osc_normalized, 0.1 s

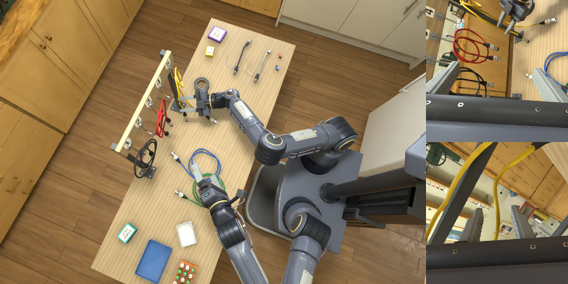R 712 -111 165, 90 37 -21, -42 69 -59, 41. L 487 158 335, 64 -66 -39, -53 -1 -85, 110. Base. Camera 403 282 1222, 11 -26 -96, -93 -37 -1

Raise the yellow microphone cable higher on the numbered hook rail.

[0.000, 0.000, 0.000, 0.000, 0.000, 0.000, 0.97, 0.000, 0.000, 0.000, 0.000, 0.000, 0.000, -1.00, 0.000, 0.000, 0.000]
